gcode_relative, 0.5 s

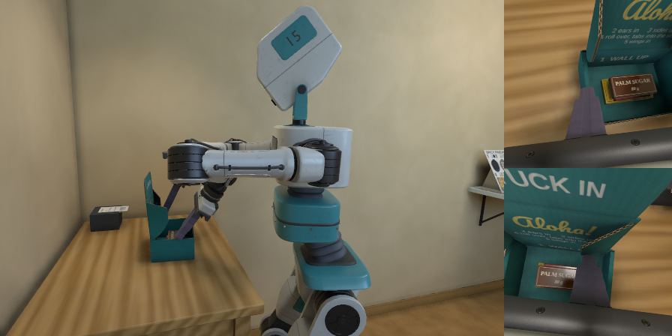R 537 -130 130, 42 9 -90, 21 -98 0, 0. L 445 16 91, 58 -7 -81, 21 -95 23, 0. Base. Camera 211 947 468, 0 -99 -16, -100 -1 2

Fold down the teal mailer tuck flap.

T1 G91 G1 X-42.1 Y4.5 Z66.0 A-1.7 B7.1 C-0.1 S0.0
